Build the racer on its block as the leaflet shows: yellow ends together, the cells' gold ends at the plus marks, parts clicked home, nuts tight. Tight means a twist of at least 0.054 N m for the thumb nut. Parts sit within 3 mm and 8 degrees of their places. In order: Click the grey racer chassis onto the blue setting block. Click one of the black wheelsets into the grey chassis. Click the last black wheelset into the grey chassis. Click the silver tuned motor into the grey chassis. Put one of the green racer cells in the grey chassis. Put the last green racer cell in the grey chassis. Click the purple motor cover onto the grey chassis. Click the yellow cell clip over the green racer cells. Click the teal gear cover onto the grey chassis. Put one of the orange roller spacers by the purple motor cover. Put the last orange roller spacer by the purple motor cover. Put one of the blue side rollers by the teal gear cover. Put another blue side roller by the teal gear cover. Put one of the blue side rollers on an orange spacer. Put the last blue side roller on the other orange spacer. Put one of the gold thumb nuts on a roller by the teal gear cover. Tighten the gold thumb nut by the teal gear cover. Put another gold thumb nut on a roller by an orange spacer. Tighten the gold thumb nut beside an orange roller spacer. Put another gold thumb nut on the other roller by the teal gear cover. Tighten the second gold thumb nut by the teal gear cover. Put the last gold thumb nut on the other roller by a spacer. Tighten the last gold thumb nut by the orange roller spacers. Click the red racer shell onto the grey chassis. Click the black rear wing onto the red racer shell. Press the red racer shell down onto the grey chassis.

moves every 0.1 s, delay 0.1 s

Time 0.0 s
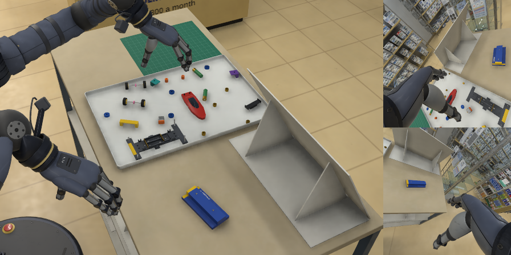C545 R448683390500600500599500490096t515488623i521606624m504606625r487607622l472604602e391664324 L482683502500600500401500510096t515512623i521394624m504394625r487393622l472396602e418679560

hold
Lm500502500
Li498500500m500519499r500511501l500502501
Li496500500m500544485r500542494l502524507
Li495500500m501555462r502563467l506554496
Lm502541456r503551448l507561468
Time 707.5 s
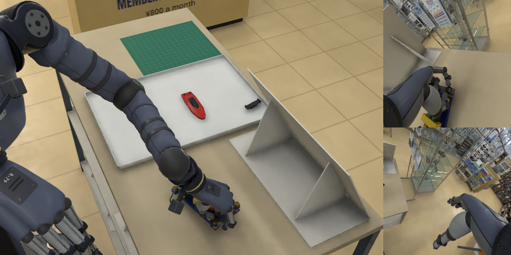C545 R453633337500600500590500457096t515488623i521606624m504606625r487607622l472604602e377615294 L516739413500600500401500512004t511467606i526441607m507455570r490458563l479460556e457699489

Li493499500
Lt504497499i497504499
Lt501493498i501508498
Lt501490497i502510497
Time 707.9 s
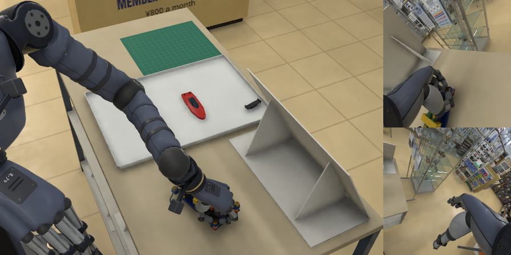C545 R453633337500600500590500457096t515488623i521606624m504606625r487607622l472604602e377615294 L516739413500600500401500512005t519468606i518440607m507455570r490458563l479460556e457699489

Lt499492497
Li501508497
Lt498492497
hold
Lt498492496i502508496
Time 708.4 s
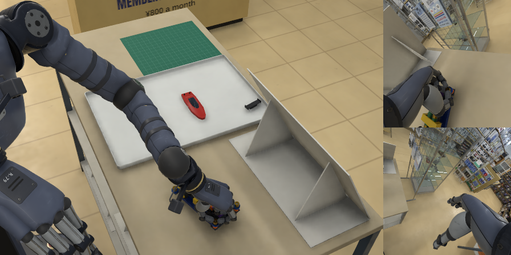C545 R453633337500600500590500457096t515488623i521606624m504606625r487607622l472604602e377615294 L516739413500600500401500512002t518466607i519443608m507455570r490458563l479460556e457699489

Lt499491496i503508496
Lt499491496
Lt499491496i501509496
hold
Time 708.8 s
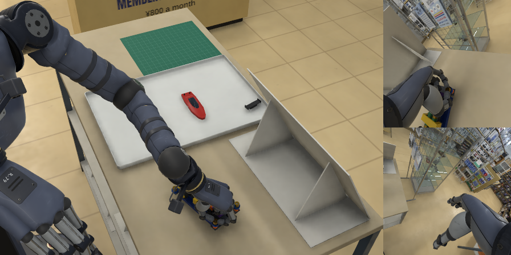C545 R453633337500600500590500457096t515488623i521606624m504606625r487607622l472604602e377615294 L516739413500600500401500512001t515465607i522443608m507455570r490458563l479460556e457699489

Lt498500499i502501499
Lt497501499i503498499
Lt498502499i503497499
Lt501502500i500496500
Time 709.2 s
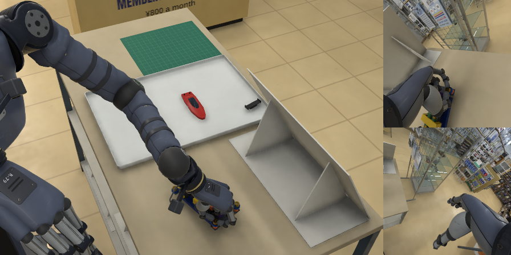C545 R453633337500600500590500457096t515488623i521606624m504606625r487607622l472604602e377615294 L516739413500600500401500512002t512466606i524443607m507455570r490458563l479460556e457699489

Lt505502500i496497500
Lt507502500i493498500
Lt506501500
Lt504498500i498502500
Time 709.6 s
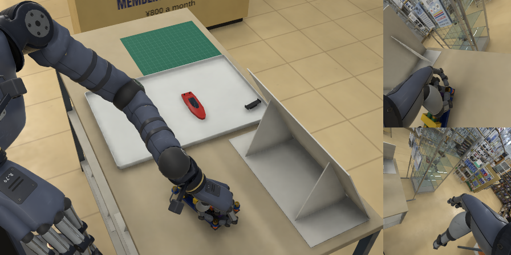C545 R453633337500600500590500457096t515488623i521606624m504606625r487607622l472604602e377615294 L516739413500600500401500512007t517469606i520439607m507455570r490458563l479460556e457699489

Lt501494499i500507499
Lt500491497i501510497
Lt498491497i501509497
hold
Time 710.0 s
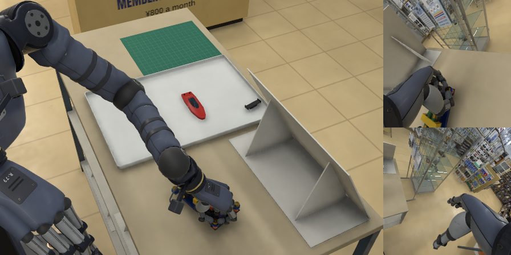C545 R453633337500600500590500457096t515488623i521606624m504606625r487607622l472604602e377615294 L516739413500600500401500512002t519466606i519443607m507455570r490458563l479460556e457699489

hold
Li502508496
hold
hold
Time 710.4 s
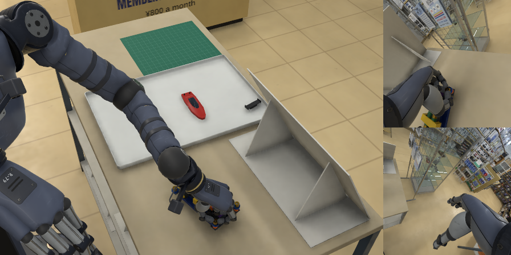C545 R453633337500600500590500457096t515488623i521606624m504606625r487607622l472604602e377615294 L516739413500600500401500512001t517466607i519443608m507455570r490458563l479460556e457699489

hold
hold
hold
Lt499500500i500500499
